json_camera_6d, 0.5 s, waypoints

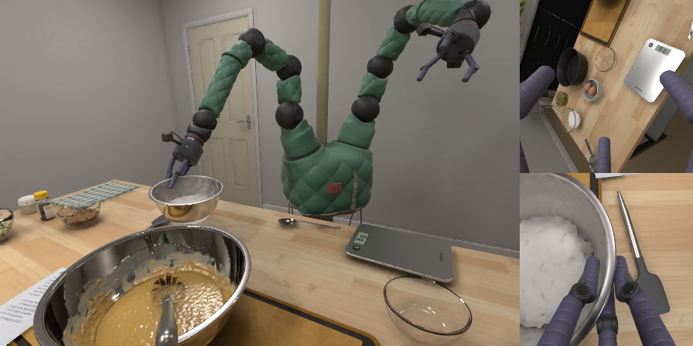R -268 37 791, -35 86 -37, -93 -37 1, 16. L 448 -254 653, -59 74 -33, -40 9 91, 102. Camera 1311, -5 -95 -29
{"right": {"position": [-0.268, 0.037, 0.791], "rotation": [0.125, -0.346, -0.930, -0.929, -0.371, 0.013], "gripper": 0.016}, "left": {"position": [0.448, -0.254, 0.653], "rotation": [-0.705, -0.668, -0.237, -0.397, 0.095, 0.913], "gripper": 0.102}}

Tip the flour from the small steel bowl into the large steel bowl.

{"right": {"position": [-0.326, -0.016, 0.690], "rotation": [0.211, -0.222, -0.952, -0.877, -0.473, -0.084], "gripper": 0.000}, "left": {"position": [0.448, -0.254, 0.653], "rotation": [-0.705, -0.669, -0.236, -0.396, 0.095, 0.913], "gripper": 0.102}}
